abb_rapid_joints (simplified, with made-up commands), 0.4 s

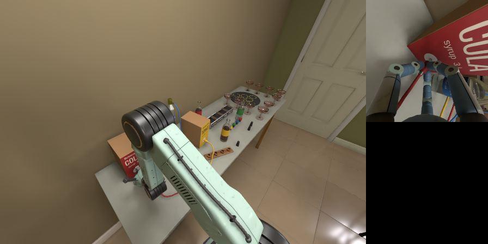R joints -11 48 127 8 -56 59, 542 78 60, 82 4 -57, 32 -85 41, 10, tips 0 -15 145, 7 3 145, -14 9 146. Torso joints 306. Base. Head -38 38. Camera 37 157 772, 62 -49 -62, -62 -79 0
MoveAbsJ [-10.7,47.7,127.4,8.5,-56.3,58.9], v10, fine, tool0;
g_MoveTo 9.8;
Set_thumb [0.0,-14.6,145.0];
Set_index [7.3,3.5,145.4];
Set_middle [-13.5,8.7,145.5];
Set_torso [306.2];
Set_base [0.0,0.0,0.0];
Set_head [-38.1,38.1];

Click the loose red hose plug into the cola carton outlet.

MoveAbsJ [-10.6,49.5,128.1,7.5,-60.8,59.5], v20, fine, tool0;
g_MoveTo 19.4;
Set_thumb [0.0,-20.5,145.2];
Set_index [12.3,6.6,145.5];
Set_middle [-18.3,11.4,146.1];
Set_base [0.1,0.0,0.0];
